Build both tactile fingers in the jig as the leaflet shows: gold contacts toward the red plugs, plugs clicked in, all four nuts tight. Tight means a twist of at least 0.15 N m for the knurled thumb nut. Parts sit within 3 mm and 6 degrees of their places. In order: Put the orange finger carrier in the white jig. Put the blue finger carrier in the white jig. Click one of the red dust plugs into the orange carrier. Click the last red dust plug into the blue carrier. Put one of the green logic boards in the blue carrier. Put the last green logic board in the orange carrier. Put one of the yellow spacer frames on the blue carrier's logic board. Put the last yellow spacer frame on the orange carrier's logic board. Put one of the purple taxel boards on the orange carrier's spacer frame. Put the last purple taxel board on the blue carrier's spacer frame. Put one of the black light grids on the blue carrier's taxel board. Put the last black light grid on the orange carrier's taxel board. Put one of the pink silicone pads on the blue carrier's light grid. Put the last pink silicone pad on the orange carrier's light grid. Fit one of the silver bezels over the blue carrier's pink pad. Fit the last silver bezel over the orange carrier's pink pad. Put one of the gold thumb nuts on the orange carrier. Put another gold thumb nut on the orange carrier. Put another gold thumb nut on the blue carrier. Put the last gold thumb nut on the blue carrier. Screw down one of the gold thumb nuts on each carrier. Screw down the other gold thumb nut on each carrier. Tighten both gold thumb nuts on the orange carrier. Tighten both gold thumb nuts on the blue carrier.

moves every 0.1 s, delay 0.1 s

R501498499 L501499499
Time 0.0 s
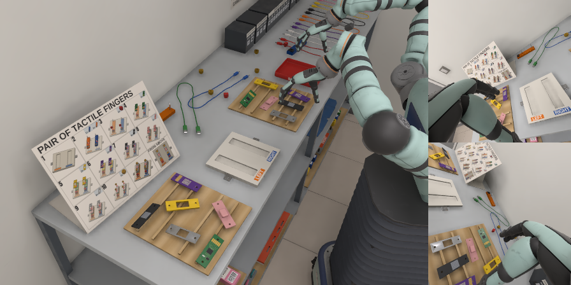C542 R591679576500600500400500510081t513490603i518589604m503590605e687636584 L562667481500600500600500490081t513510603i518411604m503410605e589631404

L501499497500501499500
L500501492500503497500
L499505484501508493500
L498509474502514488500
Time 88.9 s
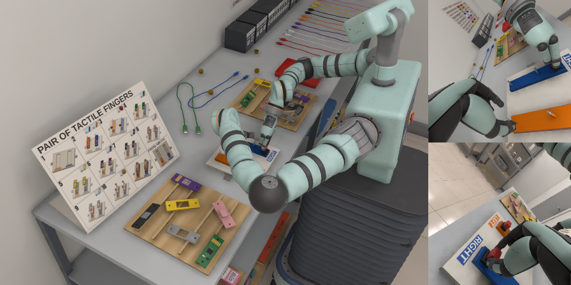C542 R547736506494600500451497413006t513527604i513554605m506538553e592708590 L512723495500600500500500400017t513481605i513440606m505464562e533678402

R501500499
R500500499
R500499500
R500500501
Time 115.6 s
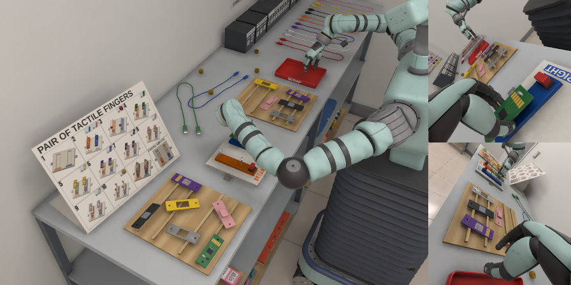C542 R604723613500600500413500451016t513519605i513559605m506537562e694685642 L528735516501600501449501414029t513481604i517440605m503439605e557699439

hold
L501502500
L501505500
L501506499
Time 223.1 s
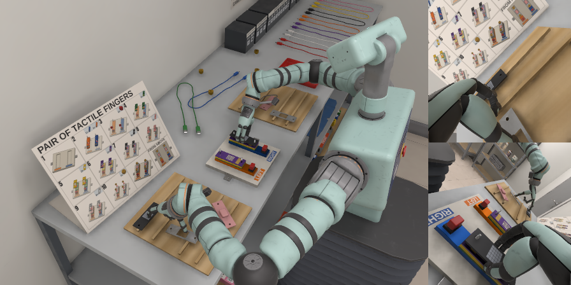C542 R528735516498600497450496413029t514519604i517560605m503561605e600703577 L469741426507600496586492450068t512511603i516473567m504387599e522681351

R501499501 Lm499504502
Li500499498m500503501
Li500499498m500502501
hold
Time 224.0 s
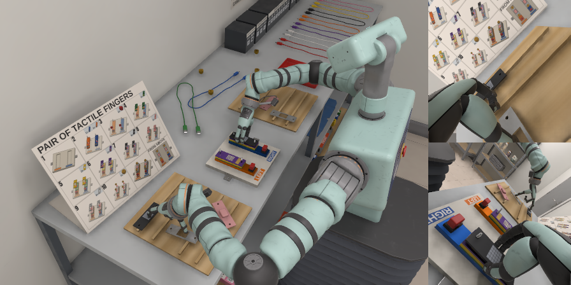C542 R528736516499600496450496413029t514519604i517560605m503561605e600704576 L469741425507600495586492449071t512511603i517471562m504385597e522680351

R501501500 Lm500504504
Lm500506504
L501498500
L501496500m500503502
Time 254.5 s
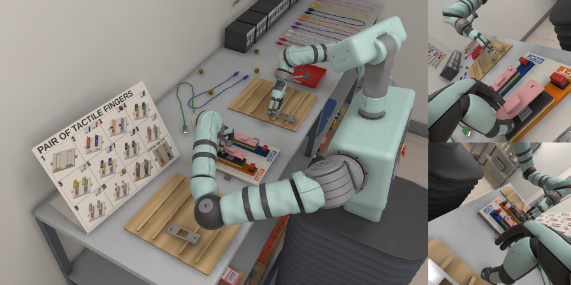C542 R564729551497600498449497414043t513512604i518567605m504567605e646683586 L511729496504600499450501413024t512479604i518443605m503442605e499702407

R524513523 Lt500496499i500503499m500502499
R512517512500499499500 Li500503500
R505511504 Lt500494499
Lt501491498i499505499
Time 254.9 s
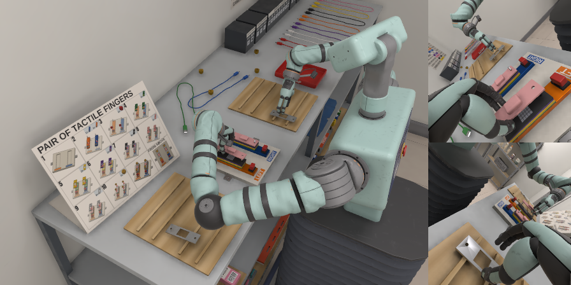C542 R571735558499600497450497413043t513512604i518567605m504567605e652682584 L511730496503600499450501413026t512480604i518442605m503442605e499703407

Lm500503499
hold
Lt501492499
Li500505499
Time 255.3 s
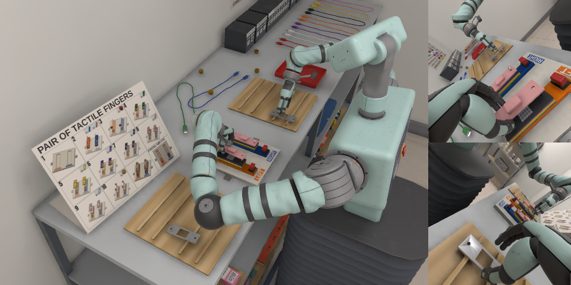C542 R571735558499600498450497413043t513512604i518567605m504567605e652681584 L511729496503600499450501413025t513480604i517442605m503442605e499702407

L500499498
R500498498 Lt500492498m501502500
Lt500494499i500503499
Lt500496499m500501500
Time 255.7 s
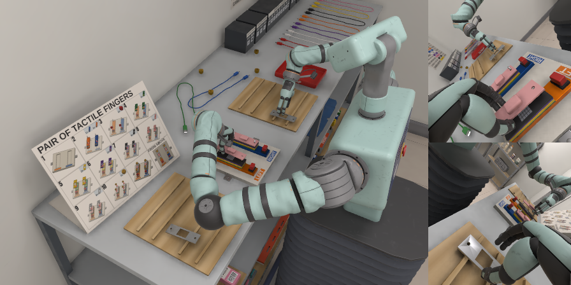C542 R571735558499600498450498413043t513512604i518567605m504567605e652681584 L511730496503600499450501413025t513479605i517442605m504442605e499703407

Li500502500
Lt500497500
R501502499t500501500i499499500m500499500 L500499498500500499500t500495499
R500508498 L500501497499500497500i500504499
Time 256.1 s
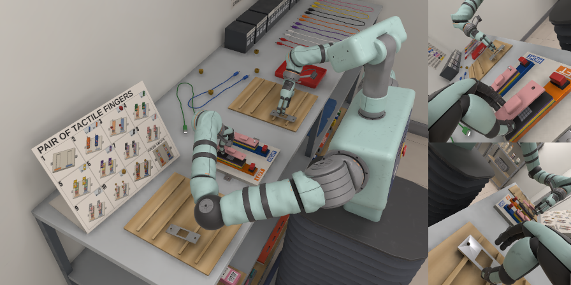C542 R571735558499600498450497413042t513512604i518567605m504567605e652682584 L511730496504600499450501413027t512481605i517442606m503441605e500703407

R500511498 L500503498499499496500t500496499i500503499
R501512498 L500503499i500502499
R501510499
R501506499501500500500 L501500499t500493498i500504499
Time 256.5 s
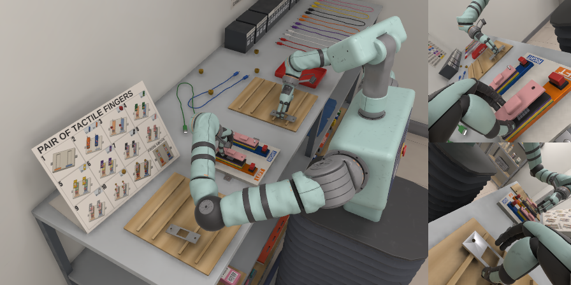C542 R571741558499600498450497413041t513513604i517566605m504566605e652685584 L511731496508600498451502413027t512481605i517441605m503441605e500703407

R501503499 Lt501490498i500506499m500503499
L502499498t501488498i500508499m500504499
L501498498t501485497i500509498m500505499
L499499498t501486497
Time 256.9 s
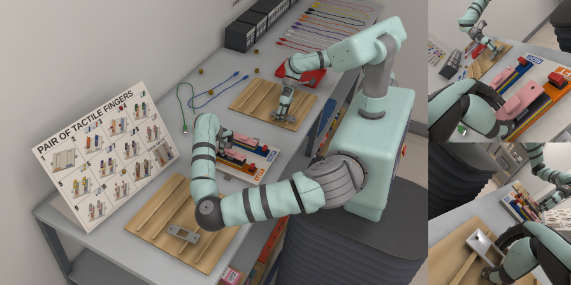C542 R571742558499600498450498413041t513513604i517566605m504566605e652686584 L511731495508600498451502413025t512479604i518442605m503442605e500704406

Lt501490498i500507498m501504499
L500498500t501493499i500505499m501503499
L500499500t501495499i500503499m500502499
L501500499t501496499i500502499m500501499
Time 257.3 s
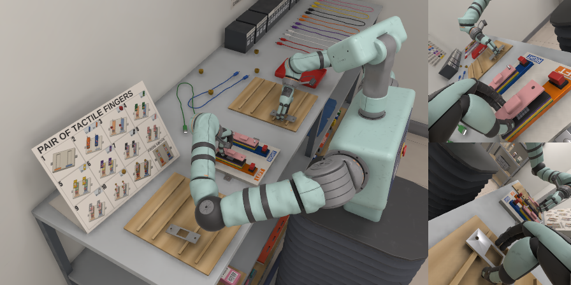C542 R571742558499600498450498413041t513513604i517566605m504566605e652686584 L511732496508600498451502413024t512479605i518443605m504442605e500704407

Lt500497500
Lt500498500i499501500m500501500
Lt500497499
Lt500495499i500502500
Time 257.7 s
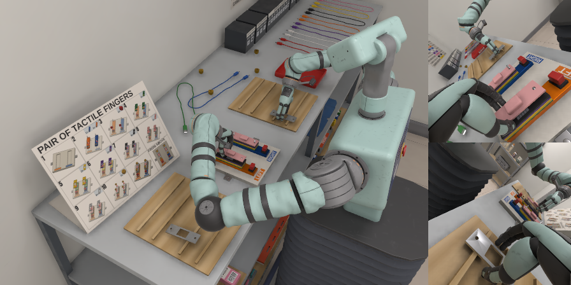C542 R571742558499600498450498413041t513513604i517566605m504566605e652686584 L511732496508600498451502413027t512481605i517442605m504441605e500704406

Lt500496499m500501500
R500499499t500505500i500494500m500495500 L500500499499500500500
Rt500511500i500489500m500489500 L500501499497500499500t501495499
Rt500503500i500498500m500499500 L501502500496500499500m500502499
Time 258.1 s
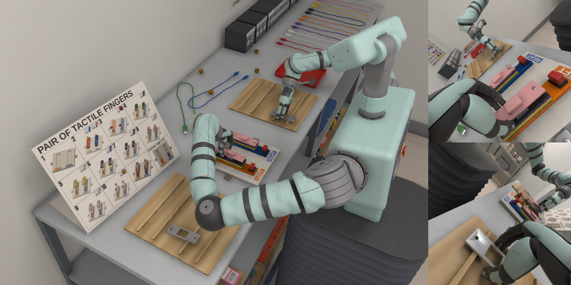C542 R571742558499600498450498413033t513516604i517561605m504562605e652686584 L511732496508600496451501413027t512481605i518441605m504441606e500703407

R501499499t501507499i500497499m500499499 L501503500i499503499
Rt501513497i500494498m500498498 L500502499t500494499i499504499
Rt501515497i500491498m500496499 L500501498t501492498i500505499m500503499
Ri500490498m500495499 L500500499t501489498i500506499
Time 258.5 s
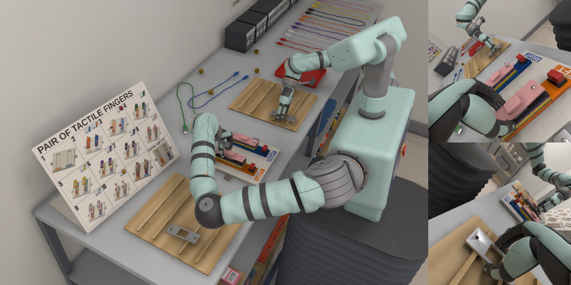C542 R571742558499600498450498413030t513519604i517561605m504561605e652686584 L511734496509599494451499413027t513481605i517442605m504441605e500703408

L499499500t501489498m500504499
L500498499t501489498i500507499
R500496499 L502499497t501490498
R500493499 L503499497t500492499i500505499m500503500
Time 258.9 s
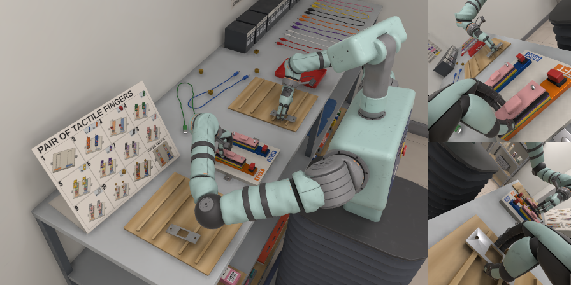C542 R571742558499600498450498413029t513519604i518560605m504561605e652686584 L511734496509599494451499413025t513479604i518442606m503442605e500704408

R501489498 L502498500t500495499i500504499m500502500
R501484498 L500498500t501496499i500503499
R501479499 L499499497t501497499i500501499m500501499
R501482499
